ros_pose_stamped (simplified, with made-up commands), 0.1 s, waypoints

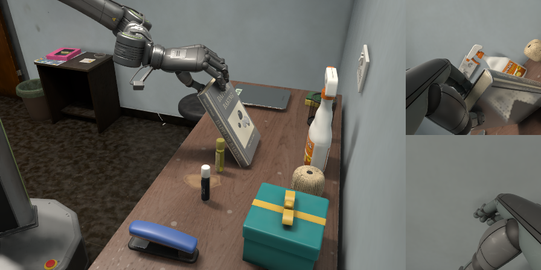R 702 -277 309, 88 45 -14, 46 -89 3, 114, tips 18 -13 147, 25 124 148, 5 125 149, -15 125 145, -33 123 122. L 439 726 191, -1 66 -75, -61 -60 -52, 25, tips 18 -34 148, 24 -77 149, 5 -78 148, -14 -77 144, -33 -75 130. Camera 1205 331 574, -77 36 -53, 43 90 0
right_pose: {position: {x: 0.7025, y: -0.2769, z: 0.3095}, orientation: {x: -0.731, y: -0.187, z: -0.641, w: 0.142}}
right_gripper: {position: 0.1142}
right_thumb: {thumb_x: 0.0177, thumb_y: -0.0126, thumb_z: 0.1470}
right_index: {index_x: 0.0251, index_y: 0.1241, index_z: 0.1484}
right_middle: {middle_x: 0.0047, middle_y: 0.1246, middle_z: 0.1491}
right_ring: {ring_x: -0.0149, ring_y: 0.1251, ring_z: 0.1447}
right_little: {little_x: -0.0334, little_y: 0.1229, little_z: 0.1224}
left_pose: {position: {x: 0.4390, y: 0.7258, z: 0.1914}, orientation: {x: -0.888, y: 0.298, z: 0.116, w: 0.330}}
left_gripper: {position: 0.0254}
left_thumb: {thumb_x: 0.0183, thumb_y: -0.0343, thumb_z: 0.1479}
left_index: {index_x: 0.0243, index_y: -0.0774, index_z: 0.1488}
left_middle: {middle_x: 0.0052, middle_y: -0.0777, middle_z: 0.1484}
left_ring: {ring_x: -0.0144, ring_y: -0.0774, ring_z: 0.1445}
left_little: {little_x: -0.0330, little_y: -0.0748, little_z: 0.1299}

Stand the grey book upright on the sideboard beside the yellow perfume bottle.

right_pose: {position: {x: 0.7026, y: -0.2773, z: 0.3090}, orientation: {x: -0.730, y: -0.186, z: -0.642, w: 0.143}}
left_pose: {position: {x: 0.4679, y: 0.7546, z: 0.2091}, orientation: {x: -0.899, y: 0.329, z: 0.158, w: 0.244}}
left_gripper: {position: 0.0108}
left_thumb: {thumb_x: 0.0231, thumb_y: -0.0791, thumb_z: 0.1268}
left_index: {index_x: 0.0237, index_y: -0.0527, index_z: 0.1392}
left_middle: {middle_x: 0.0056, middle_y: -0.0653, middle_z: 0.1435}
left_ring: {ring_x: -0.0146, ring_y: -0.0714, ring_z: 0.1430}
left_little: {little_x: -0.0332, little_y: -0.0763, little_z: 0.1298}
